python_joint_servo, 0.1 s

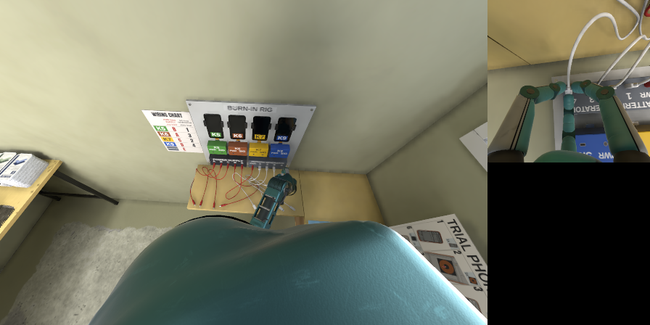R joints 58 4 96 -22 -68 -59, 342 -410 103, 63 -45 -63, 77 44 46, 12, tips 0 -14 152, 12 7 152, -14 8 151. Torso joints 774. Base. Head -30 57. Camera 91 -35 855, 47 -27 -84, -49 -87 0
arm.servo_j([1.015, 0.071, 1.675, -0.378, -1.178, -1.032])
arm.gripper.move(0.012)
arm.move_thumb(0.000, -0.014, 0.152)
arm.move_index(0.012, 0.007, 0.152)
arm.move_middle(-0.014, 0.008, 0.151)
torso.move(0.774)
base.move(0.000, 0.000, 0.000)
head.move(-0.516, 1.001)

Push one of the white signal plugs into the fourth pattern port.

arm.servo_j([0.994, 0.096, 1.628, -0.413, -1.108, -1.114])
arm.gripper.move(0.001)
arm.move_thumb(0.000, -0.001, 0.145)
arm.move_index(-0.004, -0.005, 0.142)
arm.move_middle(0.000, 0.001, 0.143)
